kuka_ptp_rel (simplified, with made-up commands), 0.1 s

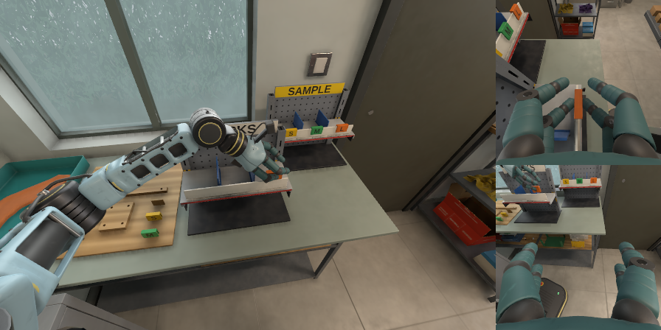R joints -44 1 97 138 -59 100 -140, 182 -402 267, 79 39 -48, 42 -90 -5, 112, tips 19 -66 131, 19 66 131, -19 66 131, -19 -66 131. L joints 58 38 -53 105 80 -63 74, 519 9 233, 27 -70 -67, -94 -34 -1, 25, tips 18 21 131, 19 -21 131, -19 -12 133, -19 12 133. Torso joints 806. Base. Head 11 44. Camera 132 15 611, 71 14 -69, 19 -98 0

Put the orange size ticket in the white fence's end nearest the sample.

L: PTP_REL {A1 -0.38, A2 0.08, A3 0.04, A4 -0.14, A5 0.07, A6 0.40, A7 -0.41}
